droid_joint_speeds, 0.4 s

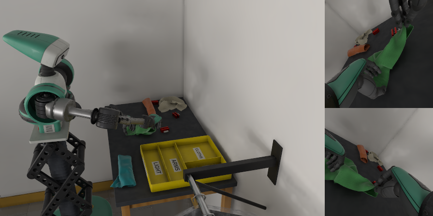R joints 86 27 -117 79 4 6 83, 552 42 84, 19 35 -92, 45 80 40, 0, tips 15 42 125, 22 54 126, 4 52 126, -13 47 122, -27 49 109. L joints 4 14 -35 114 -25 -95 68, 406 133 19, 2 4 -100, -80 -60 -4, 38, tips 15 -20 124, 21 -73 126, 4 -73 125, -12 -74 122, -27 -76 109. Torso joints 345. Base. Camera 319 -1562 1069, 16 87 -47, 98 -19 -3

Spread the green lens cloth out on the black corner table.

[0.00, 0.00, 0.00, 0.00, 0.00, 0.00, 0.00, 1.00, 0.000, 0.000, 0.000, 0.000, 0.000, 0.000, 0.000, 0.000, 0.000, 0.000, 0.000, 0.000, 0.000, 0.000, 0.000, 0.01, 0.00, 0.03, -0.03, 0.04, 0.02, -0.02, 0.62, 0.003, -0.001, 0.000, 0.000, 0.000, 0.000, 0.000, 0.000, 0.000, 0.000, 0.000, 0.000, 0.000, 0.000, 0.000, 0.000, 0.000, 0.000, 0.000]
